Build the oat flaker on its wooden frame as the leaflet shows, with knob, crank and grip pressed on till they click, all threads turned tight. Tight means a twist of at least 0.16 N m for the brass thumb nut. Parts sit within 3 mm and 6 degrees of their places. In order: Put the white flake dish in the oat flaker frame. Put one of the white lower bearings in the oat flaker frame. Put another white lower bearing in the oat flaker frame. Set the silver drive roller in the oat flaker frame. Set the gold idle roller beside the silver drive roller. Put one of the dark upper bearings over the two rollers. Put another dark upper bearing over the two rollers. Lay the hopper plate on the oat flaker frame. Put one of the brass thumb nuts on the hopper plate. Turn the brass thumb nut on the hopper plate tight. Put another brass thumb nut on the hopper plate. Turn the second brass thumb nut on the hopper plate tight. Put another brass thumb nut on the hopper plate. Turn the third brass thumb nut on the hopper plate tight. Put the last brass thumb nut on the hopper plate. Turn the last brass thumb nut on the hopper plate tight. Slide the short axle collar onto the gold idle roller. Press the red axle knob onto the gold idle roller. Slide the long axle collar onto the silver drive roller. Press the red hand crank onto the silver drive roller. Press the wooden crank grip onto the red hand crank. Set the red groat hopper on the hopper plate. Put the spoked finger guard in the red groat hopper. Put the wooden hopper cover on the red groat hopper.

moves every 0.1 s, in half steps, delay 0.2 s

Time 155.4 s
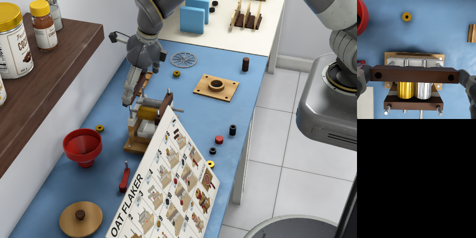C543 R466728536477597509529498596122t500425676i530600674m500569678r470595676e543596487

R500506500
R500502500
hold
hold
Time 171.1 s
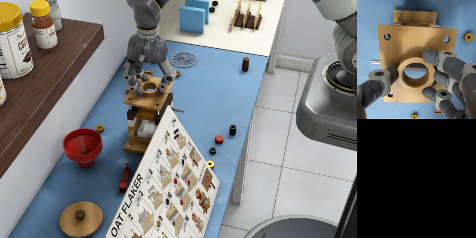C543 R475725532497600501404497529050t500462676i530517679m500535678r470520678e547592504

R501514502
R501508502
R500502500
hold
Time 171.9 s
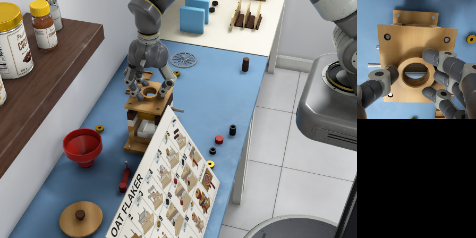C543 R475730532496600500404497528050t500462676i530517679m500535678r470520678e545594505

R500516500
hold
hold
hold
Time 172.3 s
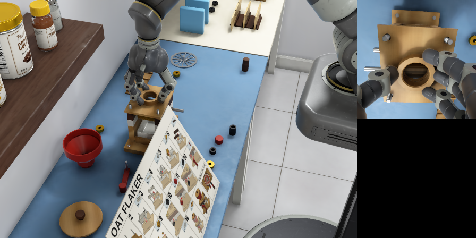C543 R475734532497600500404497528050t500462676i530517679m500535678r470520678e543596506

R500502500
R500506500
hold
hold
Rt500519495i500489496m500489498r500491497
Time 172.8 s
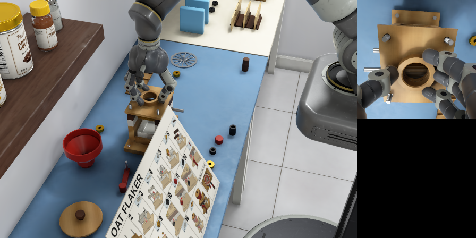C543 R475734532496600500404497528051t500461676i530517679m500536678r470521678e543596506

Rt500507499i500496499m500496499r500497499
Rt500499500i500501500m500501500r500501500
Rt500498500i500502500m500502500r500502500
Rt500497500i500503500m500503500r500503500
Rt500496500i500504500m500504500r500504500
Rt500487500i500521499m500512500r500520500
Rt500482500i500532498m500512500r500523500
Rt500482500i500523499m500507501r500520500
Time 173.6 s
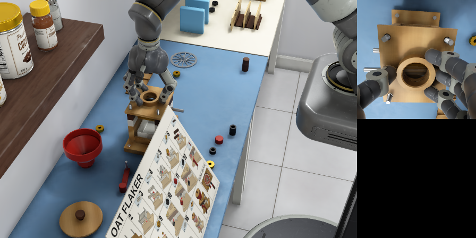C543 R475734532497600500404497528062t500457676i530525679m500542678r470528678e543596506

Rt500486499m500500501r500509500
Rt500499500i500501500m500497500
Rt500507500
Rt500511500
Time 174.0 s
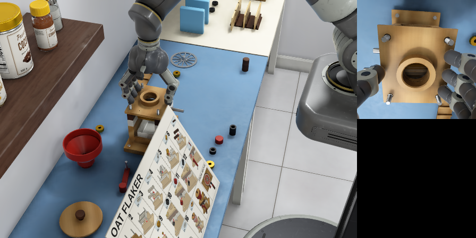C543 R475734532497600500404497528084t500440675i530547678m500548679r470547678e543596506

Rt500509500
hold
R500496500
R500478500
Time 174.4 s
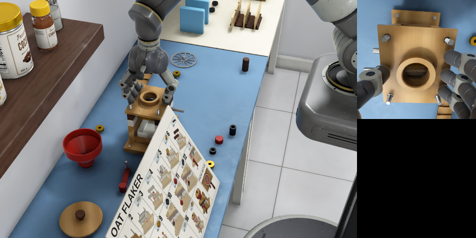C543 R475734532496600500404497528074t500450676i530547678m500546678r470547678e543596506

R501458502
R503454501
R500462500
R500478500
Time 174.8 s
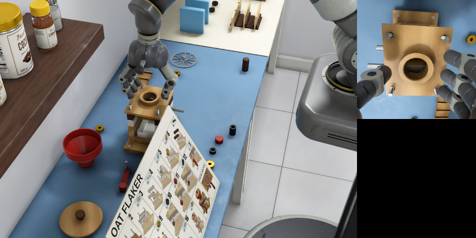C543 R476727532496600500404496528072t500451676i530547678m500546678r470547678e547593505

hold
hold
hold
Rm500501500
Rt500494503i500510501m500507502r500511501
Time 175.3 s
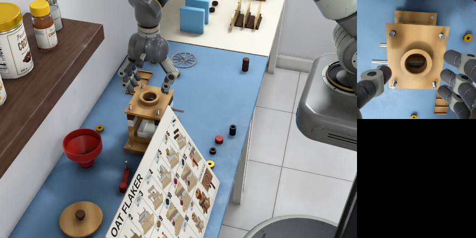C543 R475724532496600500404496528072t500451676i530547678m500546678r470547678e548591505

Rt500479504i500532501m500521503r500532501
Rt500465502i500552494m500534501r500552494
Rt500464498i500556484m500533498r500556484
Rt500477498i500541482m500524497r500541482
Rt500489498i500523487
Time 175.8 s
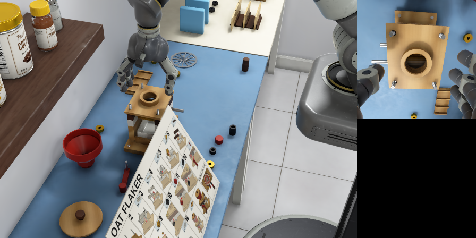C543 R475724532496600500404497528124t500426680i530588677m500573681r470588677e548591505

Rt500493498i500511493r500511492
Rt500497498i500507494r500508493
R498500501500504500500t500502499i500505496m500496500r500506495
R486500504500518500500t500512499m500488500
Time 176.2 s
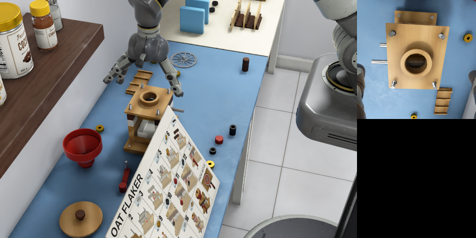C543 R475724532496600500404496528152t500408677i530621660m500591678r470620661e548591505

R471500507498536501500
R456500509498554504500t500510499m500490499
R448504512497568507500t500508499m500490499
R445508511495574508500t500507500m500489500
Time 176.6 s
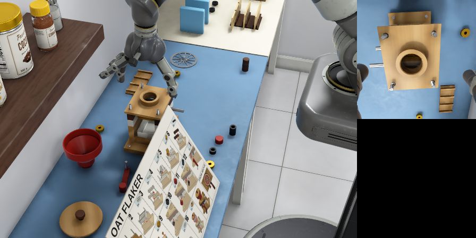C543 R471724533496600500412496547137t500419676i530625657m500579679r470625657e544594503

R445514511495574508500t500506500m500488500
R445524511496574509500t500507500m500488500
R447534510496574509500t500507500m500488500
R449546513498574511500t500508500m500488500
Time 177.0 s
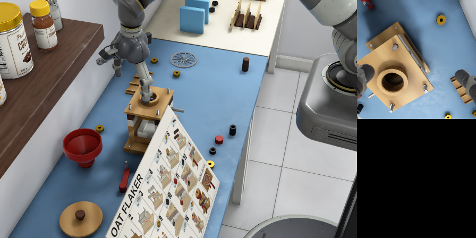C543 R459727536491600501451495587115t500427676i530625657m500565678r470625657e536602499

R451556520500574512500t500508500m500488500e455560467
R454566525501572513500t500509500m500488500e454568465
R458572527501572513500t500509500m500488500
R461574525501570513500t500510500m500488500
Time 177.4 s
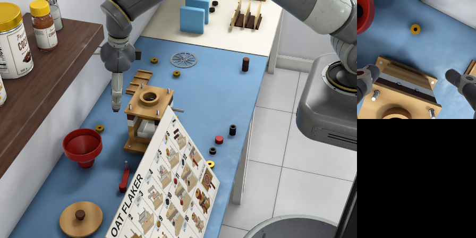C543 R447738539486599506507495600092t500435676i530625657m500551678r470625657e526616493

R463572512501564513500t500510500m500488500
R465564487499556510500t500509500m500488500
R467556464496546505500t500511500m500489500
R476548466497534502500t500511500m500495500
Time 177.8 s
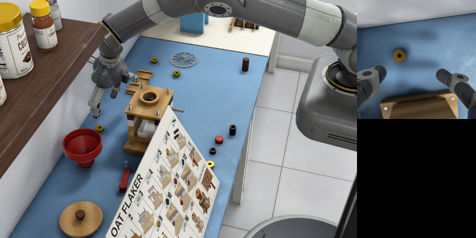C543 R439753543483598514556498583067t500446676i530625657m500536678r470625657e518633486

R484540479500520500500t500512500m500496500
R492522491500508500500t500512500
Rt500513500m500499500
Rt500503499m500495499
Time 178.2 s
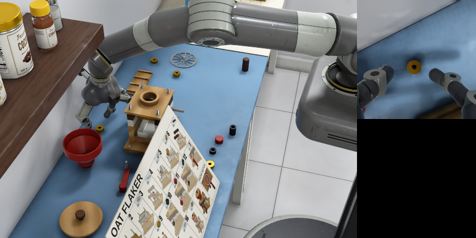C543 R434763537486598515573499569047t500458676i530625657m500528678r470625657e515644482

Rt500509497i500497503m500485495r500495504
R500502500t500503499i500499500m500499499r500500501
R500514500t500508498i500498502m500494498r500497503
R501526502t500502501i500502498m500509503r500502498
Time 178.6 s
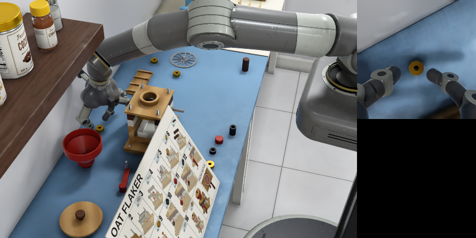C543 R434763537486598515573500568028t500468675i530624658m500519676r470622659e515644482

R501528502
R498524501
R498520501i500503497
R501518502
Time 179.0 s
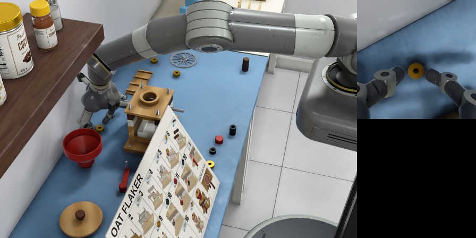C543 R433769537486598515573500568033t500471676i530622659m500527678r470624657e514647483

R500510500r500501500
hold
hold
R501504502t500504500i500502498m500495500
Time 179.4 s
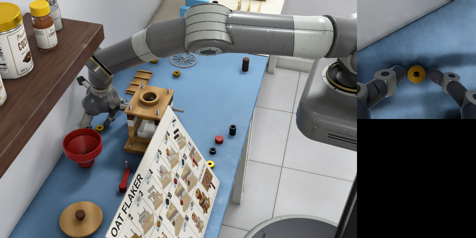C543 R433771537486598515573500569033t500471675i530622659m500527678r470626656e513649483

R501500502
Rt500504500m500495500
Rt500504500m500495500
Rt500504500m500495500
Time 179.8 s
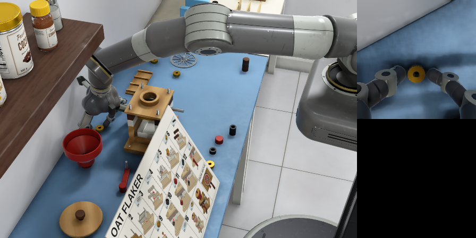C543 R433771537486598515573500569027t500473676i530621660m500524678r470625657e514648483

Rt500504500m500495500
Rt500503499m500493498
Rt500512495i500500499m500480491r500496503
Rt500517493i500505495m500473487r500502498
Ri500505495m500475489r500504496
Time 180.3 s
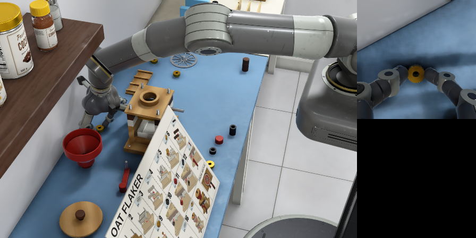C543 R434770537486598515573500569021t500476676i530621660m500520678r470625657e514648483

R500500500i500505496r500505495
Ri500505495r500505495
hold
Ri500504496
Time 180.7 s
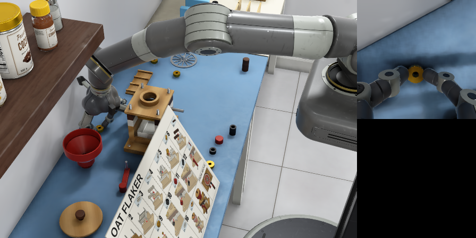C543 R434771537486598515573500569019t500477675i530622660m500519677r470623658e514648483

hold
hold
hold
hold
R500478500500496500500
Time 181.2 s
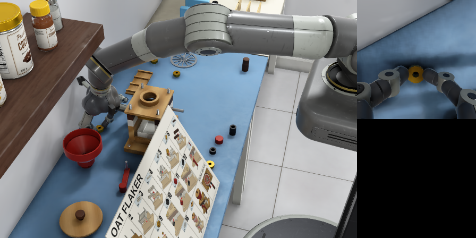C543 R433771537486598515573500569019t500477675i530626655m500519677r470625657e513648483

R503454501502488499500
R518438503506464494500
R534434505507440488500
R543430508507428486500
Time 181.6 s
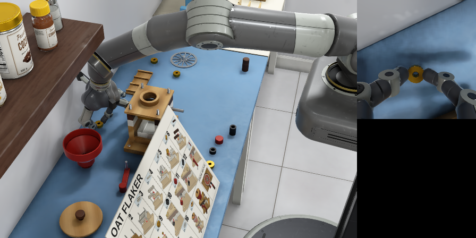C543 R435762537485598515563497578019t500477675i530626655m500519677r470625657e516641483

R550430511507426486500
R547432510506426487500
R540434507506426487500
R533438507507426486500
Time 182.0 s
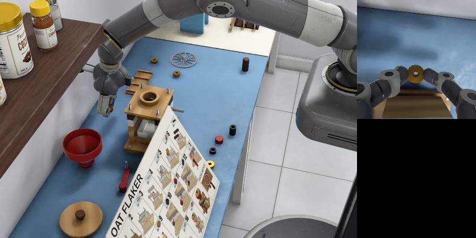C543 R445747539486598513511488599019t500477675i530626655m500519677r470625657e523621489

R528442506507426486500
R523448507507426486500
R520452506506426484500
R521460503506428484500
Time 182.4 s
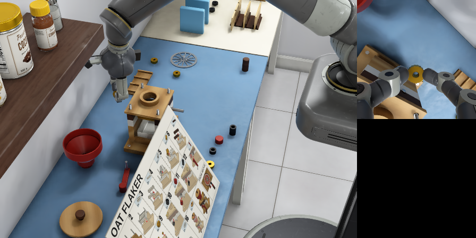C543 R451734541488599512454484587019t500477675i530626655m500519677r470625657e531609495

R524468504506428484500
R527476502506426484500
R529482501505426482500
R531488499505428482500
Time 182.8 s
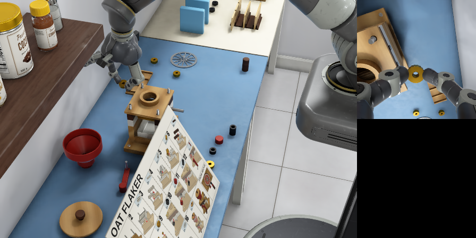C543 R457727541493599512413488548019t500477675i530626655m500519677r470625657e536602501

R531492499504428483500
R531492499501426483500
R531492499501426483500e514486515
R529492501500426486500e515488512
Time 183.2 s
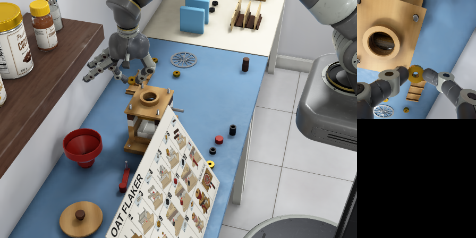C543 R464725541498599513400499492019t500477675i530626655m500519677r470625657e540598506

R528490499499426484500e516488518
R531492499499428484500
R526492500498428485500
R528494499498426485500
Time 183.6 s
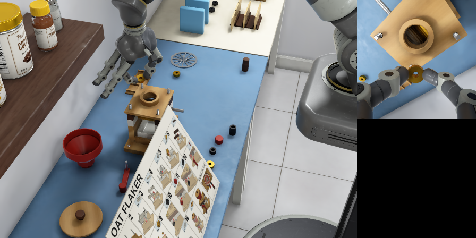C543 R470723541502599513421510440019t500477675i530626655m500519677r470625657e544595509

R528496499496426486500
R528496499495426484500
R529498501495426484500
R529500501496426486500
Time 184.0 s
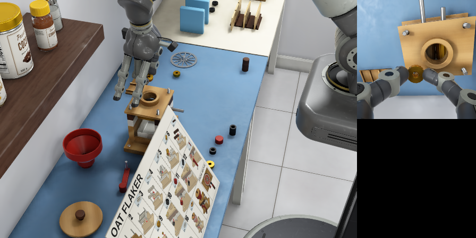C543 R476722541506599512468514406019t500477675i530626655m500519677r470625657e548593514

R529504501495428484500
R529506501493428485500
R527512502493428485500
R527516502495428484500
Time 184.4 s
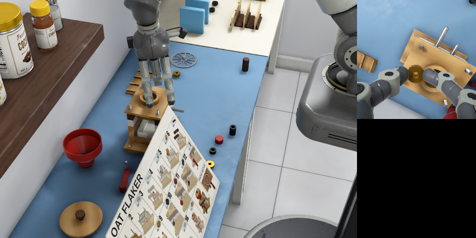C543 R483723541510599513525510404019t500477675i530626655m500519677r470625657e551592518

R524518501496434486500
R520516501495448489500
R513510501497466492500
R507506500500484496500
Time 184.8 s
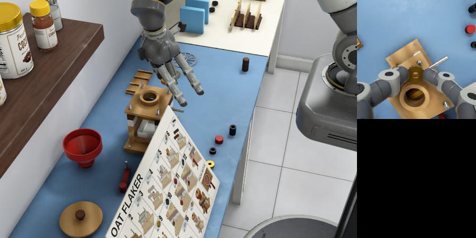C543 R488726541513598515568502427019t500477675i530626655m500519677r470625657e552592521

R502502499499496498500
hold
R501500502500500500500
hold
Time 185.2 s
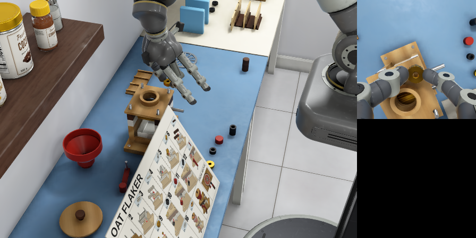C543 R489727541514598515574500432019t500477675i530626655m500519677r470625657e552592522

R502510499
R502518499
R503520501
R501516502
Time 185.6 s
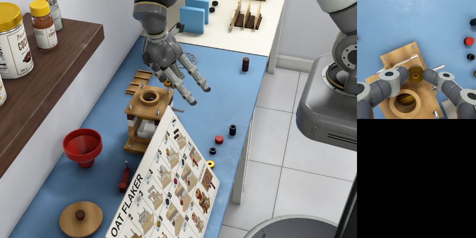C543 R489729541514598515574500433019t500477675i530626655m500519677r470625657e551593522

R500508500
hold
hold
R500508500
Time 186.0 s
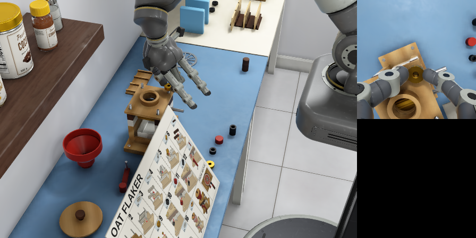C543 R489731541514598515574500433019t500477675i530626655m500519677r470625657e549594523

R500514500
R500512500
hold
hold
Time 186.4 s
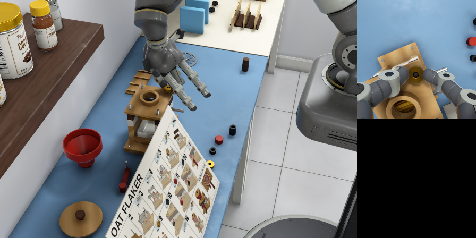C543 R489733541514598515574500432019t500477675i530626655m500519677r470625657e548595523

R497500502500548500500
R498498504499596503500e483514496
R498498504497614507500
R500498504498614511500
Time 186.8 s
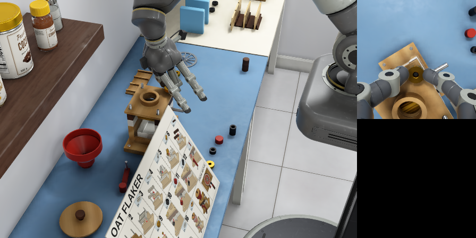C543 R489733541518598509545500411019t500477675i530626655m500519677r470625657e547597522

R500498504500614514500
R502498503501614513500
R502498503504614514500
R503500501506614513500
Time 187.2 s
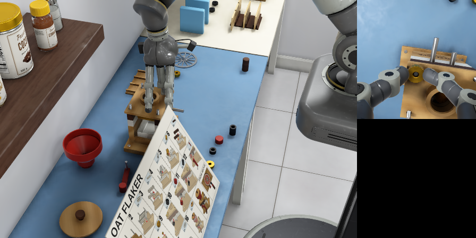C543 R489733542510599496460500408019t500477675i530626655m500519677r470625657e549595522

R503498501508608509500e505484456
R502498499510602505500
R500500500508604502500
R501500502504608500500
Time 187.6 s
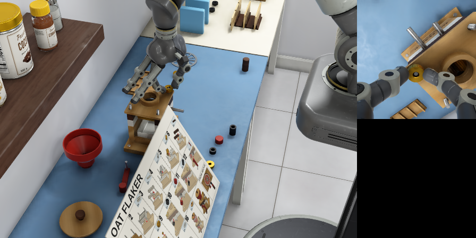C543 R489733542500600498405500468019t500477675i530626655m500519678r470625657e550592514

R501500502502612499500
R500500500500612500500
R500500500500612500500
R501500502500614500500
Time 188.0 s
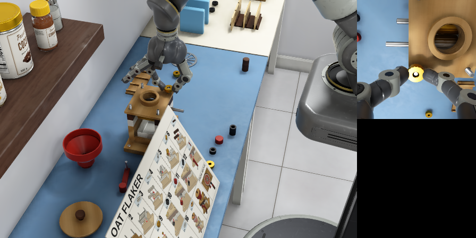C543 R489733542500600500414500551019t500477675i530626655m500519678r470625657e547593505

R501500502500614500500
R501500502500612500500e480516451
R500500500500612500500
R500500500502614499500
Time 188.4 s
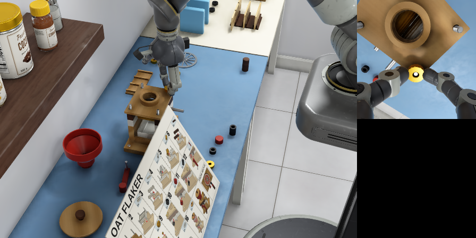C543 R489733542500600500484500599019t500477675i530626655m500519678r470625656e543595496

R500500500502614499500
R500500500500612500500
R501500502500612500500
R500500500500614500500
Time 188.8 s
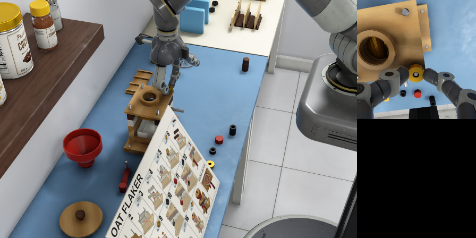C543 R490733542500600500573500568019t500477675i530626655m500519678r470625656e539600485

R500500500500614500500
R500500500500612500500
R500500500502612499500
R500500500502612499500
